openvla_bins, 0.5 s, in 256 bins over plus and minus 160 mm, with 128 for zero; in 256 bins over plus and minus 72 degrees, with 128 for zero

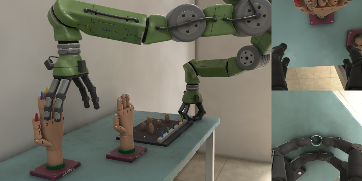R 274 147 1429, 3 98 17, 96 -7 25, 19, tips 18 -18 130, 18 17 131, -18 6 130, -18 -6 130. L -169 53 802, 4 99 16, 54 -16 83, 126, tips 18 74 147, 18 -74 147, -18 -74 147, -18 74 147. Base. Camera 1185, -3 -99 -16

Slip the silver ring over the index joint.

127 116 126 128 128 128 8 128 128 128 128 128 128 128 128 128 128 128 128 128 128 128 128 128 128 255 128 128 128 128 128 128 128 128 128 128 128 128 128 128 128
